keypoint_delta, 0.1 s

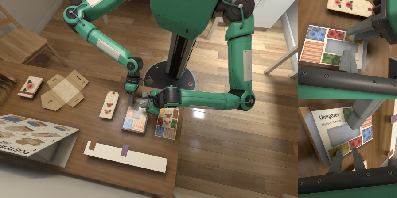R -98 722 305, -12 77 -63, -16 -64 -75, 25. L -34 698 275, -61 78 13, 20 -1 98, 0. Base. Camera 781, 0 91 41, 100 0 0

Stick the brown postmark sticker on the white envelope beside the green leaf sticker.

R502497510500500499500500499 L500501500500500499500500499 B500500500
